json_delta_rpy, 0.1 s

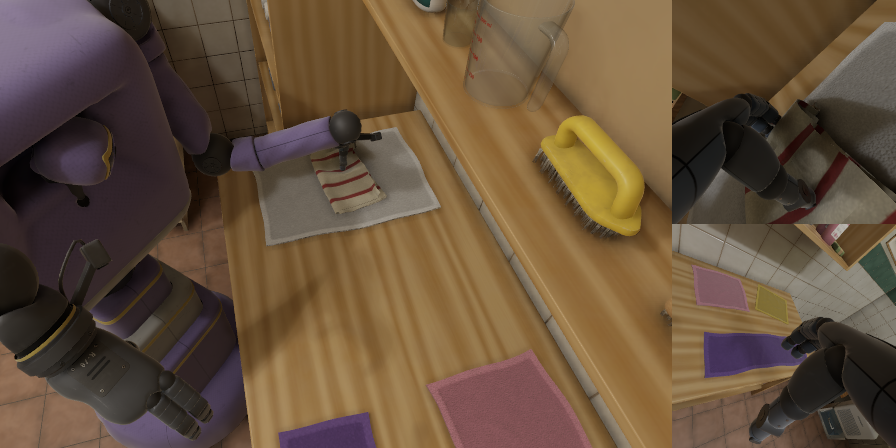R 527 -167 335, 0 0 -100, 100 0 0, 83, tips 17 -11 104, 26 92 107, 7 92 107. L 334 535 19, -3 0 -100, 73 -68 -2, 69, tips 17 4 105, 26 -80 106, 7 -80 106. Camera 760 -191 821, -31 52 -80, 86 51 0

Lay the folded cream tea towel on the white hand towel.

{"left": {"position": {"x": -1.0, "y": 1.7, "z": 3.0}, "rotation": {"roll": -0.5, "pitch": -0.3, "yaw": 0.5}, "grip": 0.73, "thumb": {"thumb_x": 0.0, "thumb_y": -6.5, "thumb_z": 1.2}, "index": {"index_x": 0.0, "index_y": 5.5, "index_z": 0.1}, "middle": {"middle_x": 0.0, "middle_y": 3.1, "middle_z": 0.3}}}
